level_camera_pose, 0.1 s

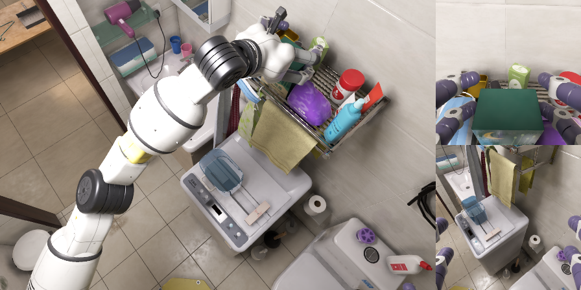R 344 727 -78, -5 59 81, 100 -3 8, 202, tips 29 -117 235, 29 116 235, -29 116 235, -29 -116 235. L 229 582 588, 65 45 61, 68 0 -73, 98, tips 29 62 235, 29 -62 234, -29 -68 235, -29 67 235. Camera 2219, 1 91 42, 100 -1 0
R586682231495559581600497508202t500500500i500500500m500500500r500500500 L557646397565545561568500427098t500500500i500500500m500500500r500500500

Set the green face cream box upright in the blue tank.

R586682230 L556643396566542562568500427098m500516499r500486499
